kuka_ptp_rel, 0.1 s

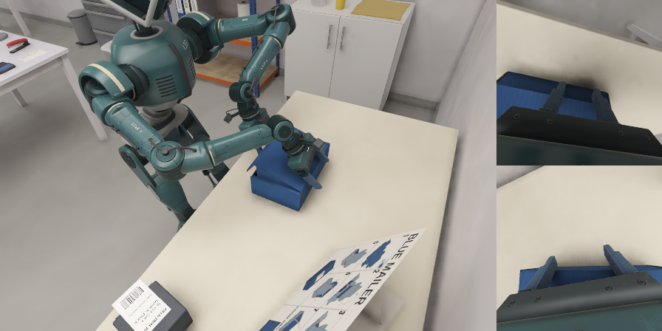R joints 76 15 -76 72 -124 62 50, 649 -4 70, 54 27 -80, 20 -96 -20, 88. L joints 105 17 -114 113 75 -70 103, 431 31 52, 36 2 -93, -6 100 0, 50. Torso joints 363. Base. Camera 849 -643 762, -42 57 -71, 84 54 -6

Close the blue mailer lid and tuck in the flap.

R: PTP_REL {A1 0.66, A2 -1.56, A3 0.68, A4 -3.68, A5 3.43, A6 2.18, A7 -2.59}
L: PTP_REL {A1 0.95, A2 0.33, A3 1.17, A4 -0.71, A5 1.75, A6 -0.75, A7 -1.66}
